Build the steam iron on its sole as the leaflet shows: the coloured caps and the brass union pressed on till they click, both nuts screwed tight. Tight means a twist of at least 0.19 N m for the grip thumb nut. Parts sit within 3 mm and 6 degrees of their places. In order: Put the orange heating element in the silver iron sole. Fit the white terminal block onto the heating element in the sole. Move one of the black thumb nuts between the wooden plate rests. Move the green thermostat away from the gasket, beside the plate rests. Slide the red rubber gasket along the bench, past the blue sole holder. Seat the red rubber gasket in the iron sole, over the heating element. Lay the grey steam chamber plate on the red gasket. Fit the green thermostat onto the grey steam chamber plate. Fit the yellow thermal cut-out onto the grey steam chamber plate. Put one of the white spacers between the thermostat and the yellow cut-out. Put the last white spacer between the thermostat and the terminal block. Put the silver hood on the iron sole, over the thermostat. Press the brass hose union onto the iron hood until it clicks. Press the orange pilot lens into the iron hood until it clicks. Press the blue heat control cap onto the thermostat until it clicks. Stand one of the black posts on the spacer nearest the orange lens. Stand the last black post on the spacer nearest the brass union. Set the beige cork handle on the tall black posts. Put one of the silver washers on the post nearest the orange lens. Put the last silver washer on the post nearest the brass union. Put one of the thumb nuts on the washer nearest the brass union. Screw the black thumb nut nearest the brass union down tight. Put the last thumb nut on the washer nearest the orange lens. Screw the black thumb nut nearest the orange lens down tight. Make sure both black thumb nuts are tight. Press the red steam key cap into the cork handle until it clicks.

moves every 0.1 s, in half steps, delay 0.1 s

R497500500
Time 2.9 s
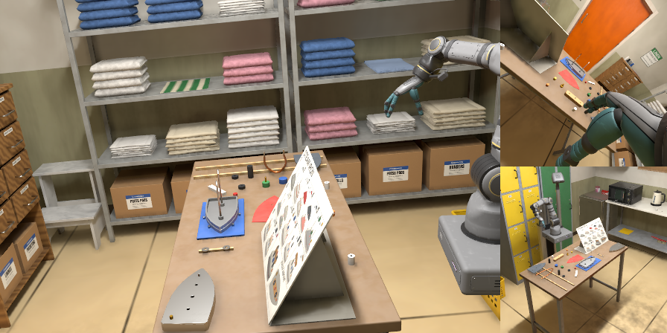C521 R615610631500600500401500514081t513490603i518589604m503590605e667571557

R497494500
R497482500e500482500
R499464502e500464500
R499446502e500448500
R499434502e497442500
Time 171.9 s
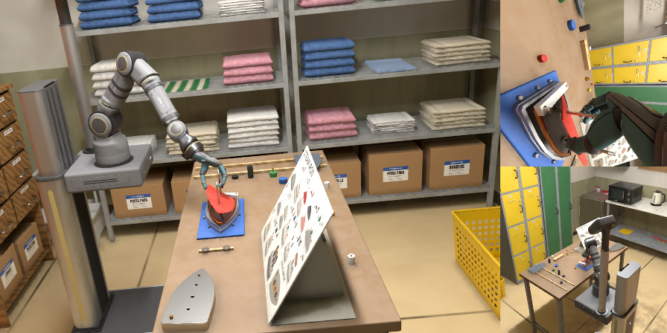C521 R459654625500582442600500500037t512514605i518564606m504561605e395561692

Rt501514498i500486498
Rt501512498i500487497m500502500
Rt502513498
R499504504
R499506504
hold
R499508504t502513498
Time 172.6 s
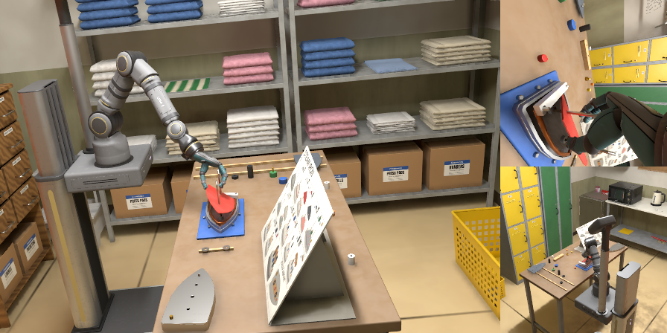C521 R459654625500582442600500500037t512514605i518564606m504563605e395561693

R498510506
Ri501486497
Rt503514498
R500506506i501485497
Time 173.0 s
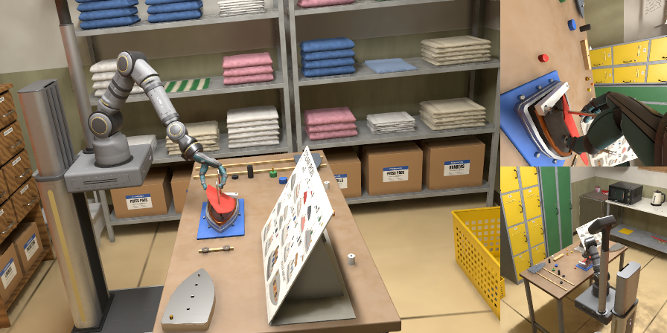C521 R459654625500582442600499500037t512514605i517565605m504563605e395561693

hold
Rt502514497i501484497
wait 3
Ri500483496
hold
hold
R499500507t502508499i501489498m500506500
R499498507t502502500i502496500m500512500
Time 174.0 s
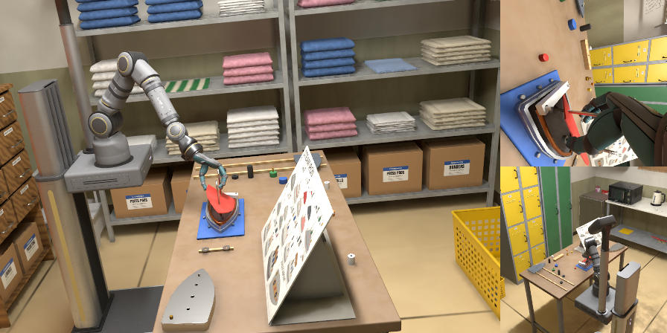C521 R459655624500582442600499500037t513514604i517564605m504563605e395562693

Rt502499500i502499500m500511500
Rt502497500i502500500
Rt501495500i502501500
R500500506t500494500i502502500
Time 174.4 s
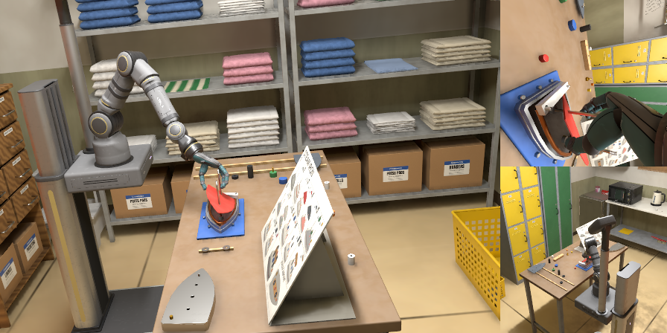C521 R459654625501582443600499500047t514512604i518568605m504575605e395561693

Rt498493500i501502500
Rt498494500i500502500
Ri500503500
Ri498504500
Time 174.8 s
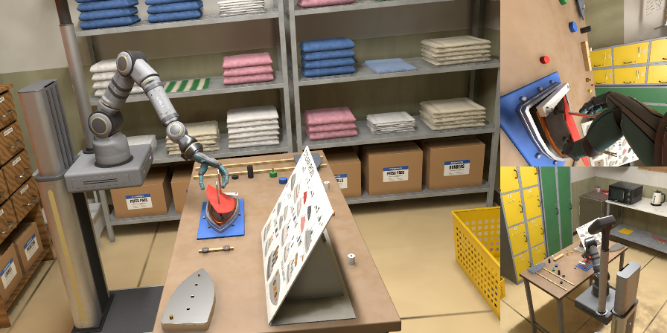C521 R459654625501582443600500501055t513505604i520571605m504575605e395561693

Ri498504500
hold
hold
hold
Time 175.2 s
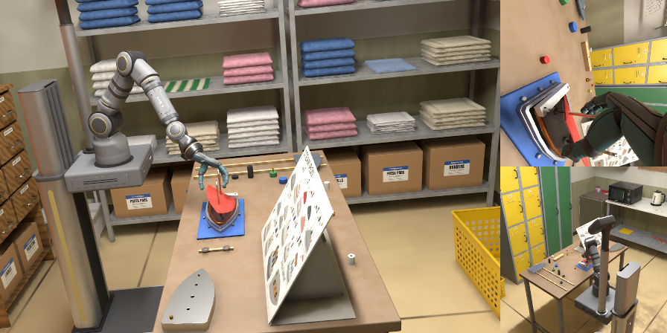C521 R459654625501582443600500501059t513503604i518575605m504575605e395561693

hold
hold
R501486514502500501500
R499476528504500501500
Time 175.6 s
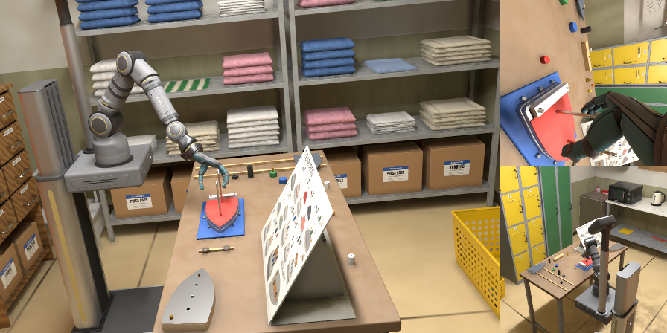C521 R459654625501582443600500501059t513503604i518575605m504575605e395561693

R498472533507498501500
R499474526510500501500
R499480520513500500500
R498482514514500502500
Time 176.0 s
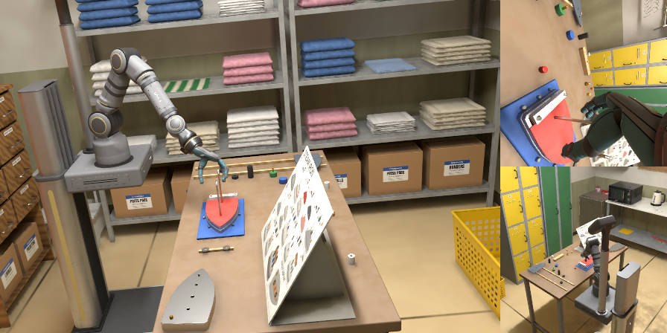C521 R459651630501584445600500501059t513503604i518575605m504575605e390558693

R497482513513500500500
R497486513514500502500
R500480513513500500500e430502428
R501468508517500499500e415510412
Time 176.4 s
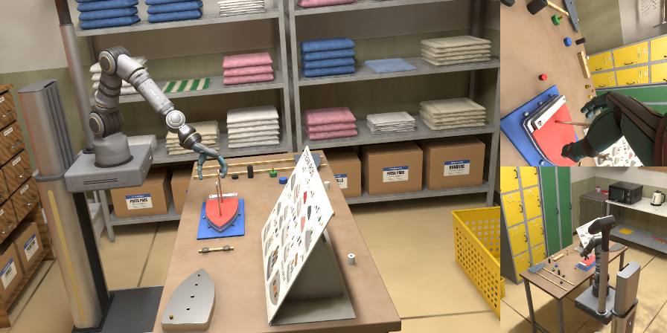C521 R458649633499588453600501501059t513503604i518575605m504575605e382556686

R501456508524500497500
R499448510534500497500
R498446514542500497500
R497444516547498498500
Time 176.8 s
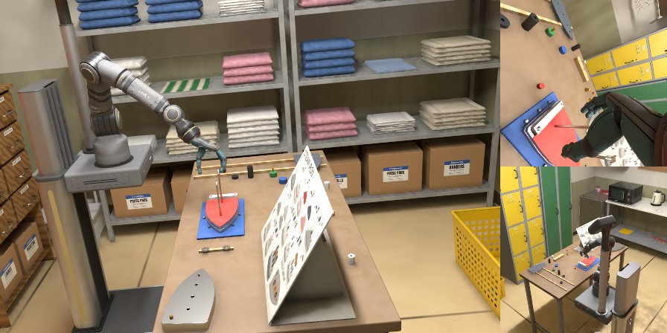C521 R458643635499593464600501501059t513503604i518575605m504575605e369558672

R496444517549498497500
R497448516548498499500
R497458513541500498500
R498470512530500499500
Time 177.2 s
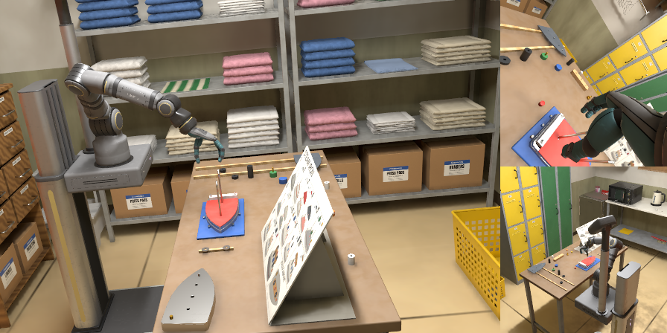C521 R457636638500599486600500501059t513503604i518575605m504575605e359566661

R499484507518500500500
hold
R502498501
hold
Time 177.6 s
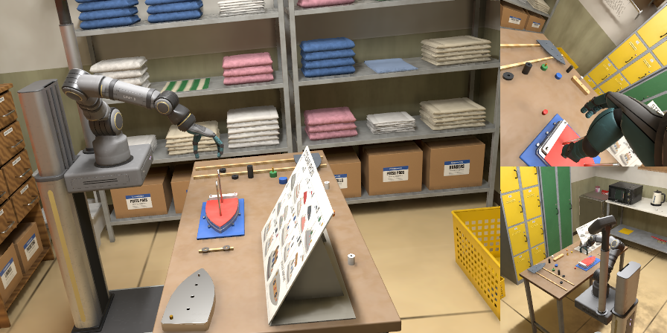C521 R457632639500600500600500501059t513503604i518575605m504575605e357569658

hold
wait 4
R513516500500510500500
R527534502500520500500
R543556505500534500500
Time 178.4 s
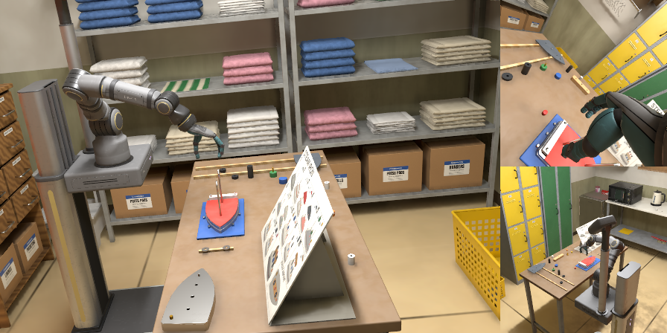C521 R457633639500600500600500499059t513503604i518575605m504575605e357569658

R553570506500542500500
R557576507500548500500
R560578507498550499500
R559582505498548499500
